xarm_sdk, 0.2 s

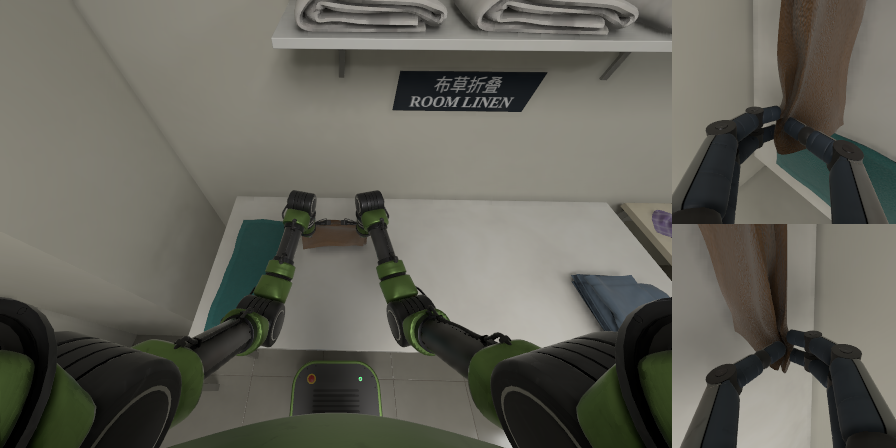R 655 -102 1022, 61 -1 -79, 79 -1 61, 0, tips 0 -7 141, 12 11 145, -12 10 145. L 656 103 1024, 61 -1 -79, -79 0 -61, 1, tips 0 8 140, 12 -11 145, -12 -10 144. Base. Head 0 55. Camera 107 0 1802, 57 0 -82, 0 -100 0
right.set_servo_cartesian([655.4, -102.5, 1022.5, 142.4, 0.0, 89.4])
right.set_gripper_position(3)
right.move_thumb(0.0, -7.0, 140.9)
right.move_index(11.5, 10.8, 145.1)
right.move_middle(-11.5, 10.2, 145.2)
left.set_servo_cartesian([656.2, 103.0, 1023.5, -142.1, -0.1, -90.4])
left.set_gripper_position(8)
left.move_thumb(0.0, 7.7, 140.5)
left.move_index(11.5, -10.9, 144.8)
left.move_middle(-11.5, -10.2, 144.4)
base.move(0.0, 0.0, 0.0)
head.move(0.0, 54.9)

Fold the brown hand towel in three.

right.set_servo_cartesian([655.3, -102.7, 1022.1, 142.4, 0.0, 89.4])
right.set_gripper_position(0)
right.move_thumb(0.0, 12.8, 129.3)
right.move_index(11.5, -9.2, 135.1)
right.move_middle(-11.5, -9.2, 135.4)
left.set_servo_cartesian([656.2, 103.1, 1023.1, -142.1, -0.1, -90.4])
left.set_gripper_position(0)
left.move_thumb(0.0, -10.8, 129.9)
left.move_index(11.5, 8.4, 135.6)
left.move_middle(-11.5, 7.1, 135.8)
base.move(-0.1, -0.1, 0.0)
head.move(-0.1, 54.9)
